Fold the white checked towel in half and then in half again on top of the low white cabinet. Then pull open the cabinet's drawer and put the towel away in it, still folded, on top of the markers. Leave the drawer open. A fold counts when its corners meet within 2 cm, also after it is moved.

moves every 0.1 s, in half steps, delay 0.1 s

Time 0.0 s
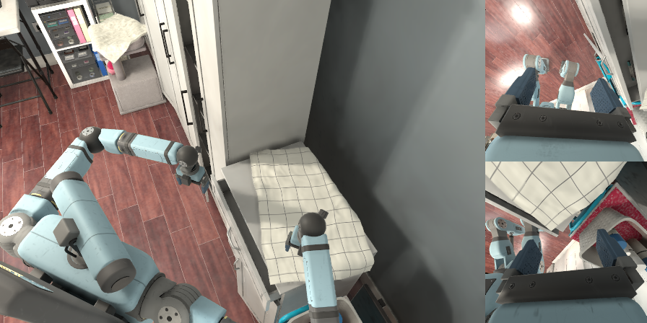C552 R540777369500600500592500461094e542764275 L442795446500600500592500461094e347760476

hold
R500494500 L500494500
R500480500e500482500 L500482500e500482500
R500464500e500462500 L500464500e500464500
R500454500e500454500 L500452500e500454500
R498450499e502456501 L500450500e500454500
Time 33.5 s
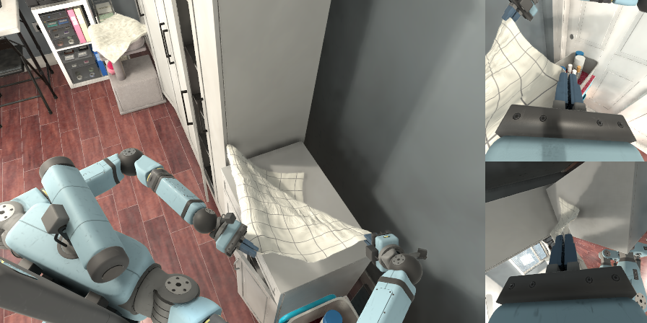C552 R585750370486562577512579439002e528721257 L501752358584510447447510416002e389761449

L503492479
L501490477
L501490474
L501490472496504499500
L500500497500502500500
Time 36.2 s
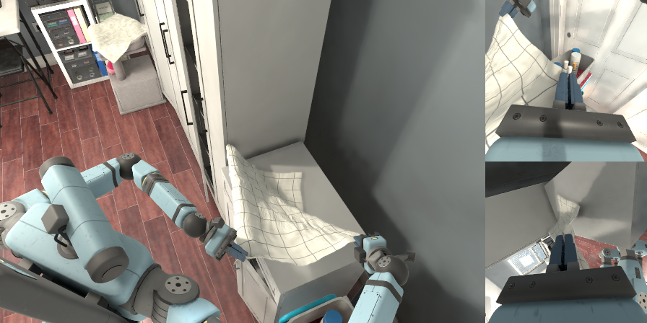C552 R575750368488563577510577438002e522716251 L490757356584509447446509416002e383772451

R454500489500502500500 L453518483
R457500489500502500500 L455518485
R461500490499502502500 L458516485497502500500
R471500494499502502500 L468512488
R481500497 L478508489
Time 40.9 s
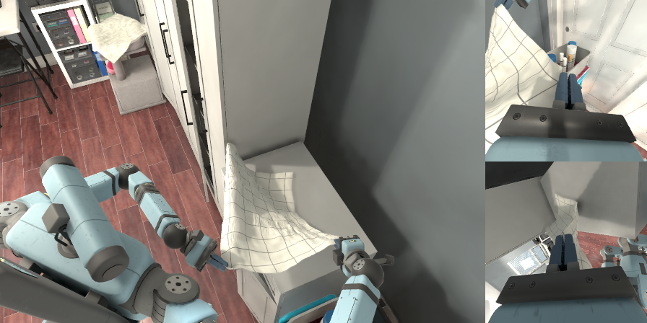C552 R563750366489564576509577436002e515712246 L478761350586511450449512415002e380783448

L497494463493506499500
L497494461
L496494459
L495492456
L495492454491508498500
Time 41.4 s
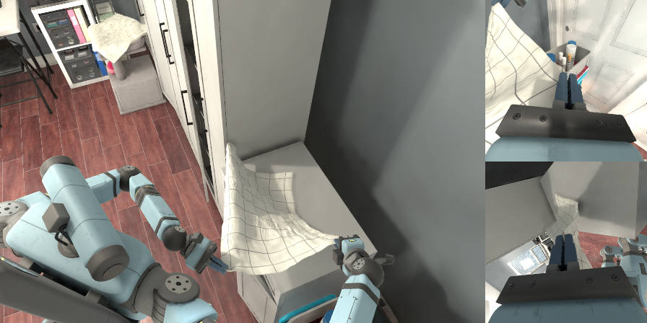C552 R563750366489564576509577436002e515712245 L478762348586512450449511415003e381785447

L497494455
L497494458
L495492456
L495492454491508498500
L495492451
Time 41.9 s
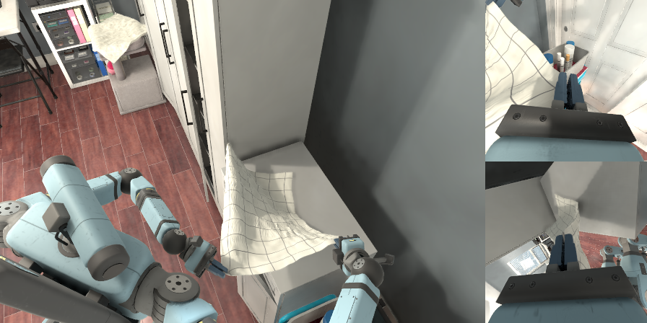C552 R563750366489564576509577436002e515712246 L478762346586511450449511415004e381786445

L495490448
L496490446
L498500490503500500500
L498498493
hold
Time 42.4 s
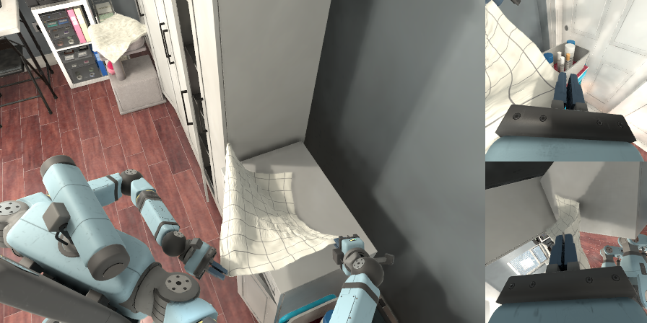C552 R563750366489564576509577436002e515712245 L478763348587513452450514414004e381786446

L499494473493504499500
hold
hold
hold
hold
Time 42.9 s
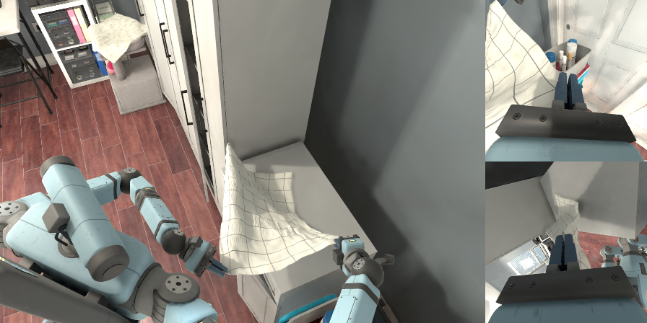C552 R563750366489564576509577436002e515712246 L478763347587513452450513414004e381786446

hold
hold
hold
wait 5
R505510497 L506502481503504497500
R514522502500502500500 L512512492511504494500
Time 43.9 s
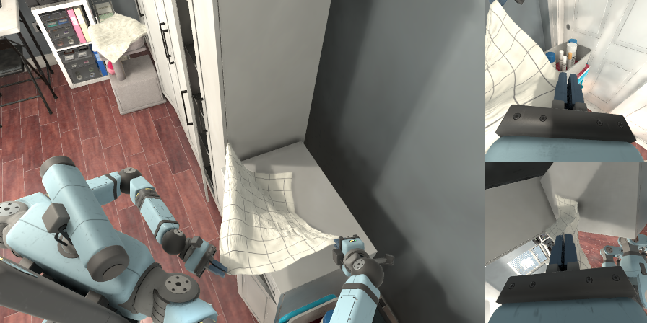C552 R563751366489564576509577436002e515712246 L478764347587513452450515415004e381785446

R526540507 L522526506521502491500
R534556513498502499500 L531540522532498488500
R540564518498504499500 L539548534539496486500
R541568523497504500500 L541552544542496486500
R541570523497504500500 L541554551544494485500
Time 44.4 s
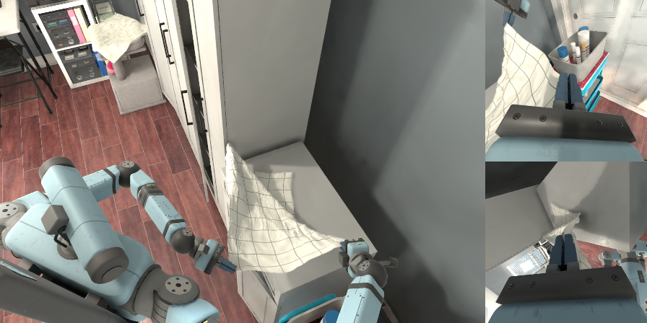C552 R572766371491565575507576435002e524717253 L487775355589518458455546424002e381778450

R541568523 L539554552547494485500
R537566521498504499500 L534556546549496489500e508464509
R535564520496504499500 L530556539548496494500e515458505
R534564519496504499500 L528556532546496495500e520458499
R531562519497504500500 L525556529547496498500
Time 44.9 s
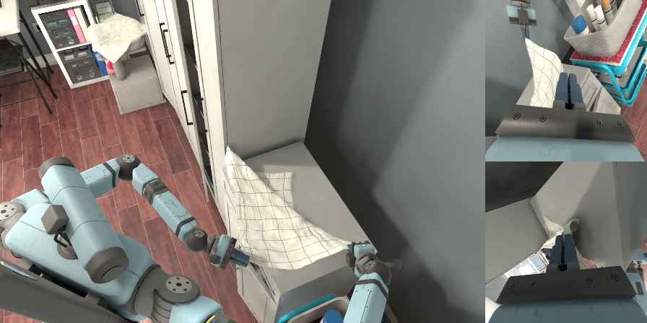C552 R583785377494568573506574433002e533725262 L496791367592525471463579451002e384769451

R530562518497504500500 L523556528548494499500
R530562518496504499500 L525556527548494499500
R530560518496504499500 L525556527547496498500
R530558518497504500500 L523554525544496498500e524492478
R524554515 L519552521537496500500e511522481
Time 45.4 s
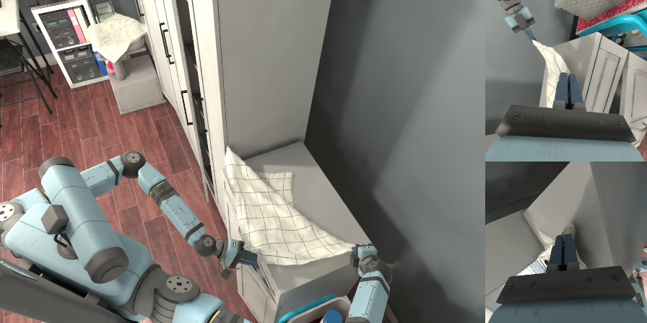C552 R591802382496570571504572430002e540733272 L503806375594533488466593488002e391763447

R518550510498502499500 L515548516527498499500e500544484
R513542506498502499500 L511544512514498499500e492556488
R507536504 L506542508506498500510e486560488
R504528501 L505536504500500500505e491544489
R502522501 L503528503500500500514e494528492
